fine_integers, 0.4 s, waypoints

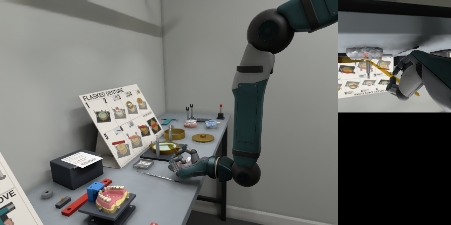R 436 466 76, 81 41 41, -11 80 -58, 1, tips 18 34 106, 19 56 108, 7 45 62. Base. Camera -243 558 364, 97 -11 -22, -13 -99 -4
43647,46606,7561,-6329,9633,-2013,138,1845,3401,10590,1927,5604,10850,680,4475,6241,0,0,0

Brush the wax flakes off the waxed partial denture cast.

43581,46657,7510,-6329,9630,-2013,21,1725,3774,10425,2086,4709,10233,676,4477,6275,-4,0,6
